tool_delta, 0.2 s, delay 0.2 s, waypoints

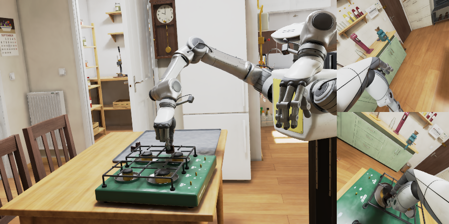R -25 364 1275, 1 100 0, -36 0 -93, 0, tips 17 39 134, 18 60 135, 7 48 68, -11 47 60. L 292 187 827, 0 100 0, 69 0 72, 104, tips 9 10 133, 25 -112 135, 6 -113 135, -11 -113 131. Base. Camera 539, -1 18 98, 100 8 0

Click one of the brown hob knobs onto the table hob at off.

R541535515499500501500t503527488i505474487m500500500r500500500 L500500500500500500500 B500500500
